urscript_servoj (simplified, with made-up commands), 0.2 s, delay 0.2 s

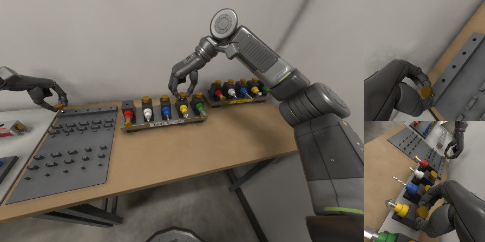R joints 112 36 -71 75 116 -86 -44, 580 -135 109, 0 0 -100, 4 100 0, 19, tips 15 30 124, 24 64 125, 6 63 124, -10 40 58, -22 40 53. L joints 107 54 -76 79 86 -68 4, 664 314 48, 0 0 -100, -93 38 0, 18, tips 15 -30 124, 24 -63 126, 6 -63 125, -10 -40 59, -21 -40 53. Torso joints 119. Base. Head -15 31. Camera 219 -22 362, 66 -22 -72, -24 -97 7
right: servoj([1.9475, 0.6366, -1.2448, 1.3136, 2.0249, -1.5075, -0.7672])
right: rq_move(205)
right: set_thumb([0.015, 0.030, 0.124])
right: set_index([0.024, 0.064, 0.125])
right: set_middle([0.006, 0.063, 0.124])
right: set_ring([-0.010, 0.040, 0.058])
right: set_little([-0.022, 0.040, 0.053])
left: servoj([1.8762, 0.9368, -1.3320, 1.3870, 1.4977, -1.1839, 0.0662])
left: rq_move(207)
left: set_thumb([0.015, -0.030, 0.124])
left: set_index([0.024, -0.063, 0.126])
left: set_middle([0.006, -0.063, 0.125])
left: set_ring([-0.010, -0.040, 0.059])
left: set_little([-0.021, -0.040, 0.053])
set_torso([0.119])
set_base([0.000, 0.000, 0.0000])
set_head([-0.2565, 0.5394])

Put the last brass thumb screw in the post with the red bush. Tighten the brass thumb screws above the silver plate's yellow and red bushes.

right: servoj([1.9508, 0.6363, -1.2440, 1.3139, 2.0251, -1.5087, -0.7655])
right: rq_move(245)
right: set_thumb([0.016, 0.045, 0.120])
right: set_index([0.022, 0.056, 0.123])
right: set_middle([0.006, 0.058, 0.122])
right: set_ring([-0.010, 0.041, 0.057])
right: set_little([-0.022, 0.042, 0.051])
left: servoj([2.0329, 0.8673, -1.3369, 1.4030, 1.5025, -1.3299, 0.2022])
left: rq_move(246)
left: set_thumb([0.016, -0.036, 0.122])
left: set_index([0.023, -0.058, 0.124])
left: set_middle([0.006, -0.059, 0.123])
left: set_ring([-0.011, -0.042, 0.057])
left: set_little([-0.021, -0.042, 0.051])
set_base([0.000, 0.000, -0.0001])
